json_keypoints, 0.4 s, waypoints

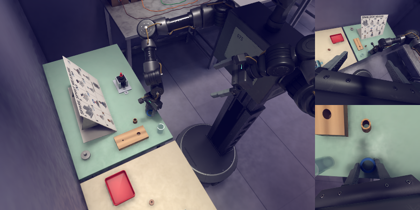R 489 -182 29, 18 5 -98, 26 -97 0, 44. L 390 106 577, 46 -50 -73, -61 -78 16, 110. Base. Camera 843 455 1162, -30 -48 -82, -89 46 6
{"right": {"points": [466.9, -188.3, 147.0, 480.6, -151.5, 29.2, 497.3, -213.2, 29.2]}, "left": {"points": [334.9, 166.5, 664.7, 350.6, 55.2, 587.3, 429.3, 156.6, 566.7]}, "base": [0.0, 0.0, 0.000]}

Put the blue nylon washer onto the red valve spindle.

{"right": {"points": [496.1, -311.5, 235.8, 517.7, -281.3, 118.0, 519.8, -339.6, 117.9]}, "left": {"points": [334.6, 166.0, 664.9, 350.3, 54.7, 587.4, 429.1, 156.1, 566.9]}}
